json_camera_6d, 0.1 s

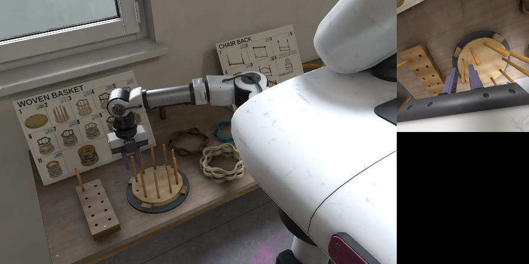R -207 100 1067, 5 81 59, 92 -26 28, 26. Base. Camera 813, -5 -80 -59
{"arm": {"position": [-0.207, 0.100, 1.067], "rotation": [-0.385, -0.531, 0.755, 0.922, -0.263, 0.285], "gripper": 0.026}, "base": [0.000, 0.000, 0.000]}

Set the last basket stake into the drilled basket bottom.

{"arm": {"position": [-0.207, 0.096, 1.064], "rotation": [-0.385, -0.531, 0.755, 0.922, -0.263, 0.285], "gripper": 0.026}, "base": [0.000, 0.000, 0.000]}
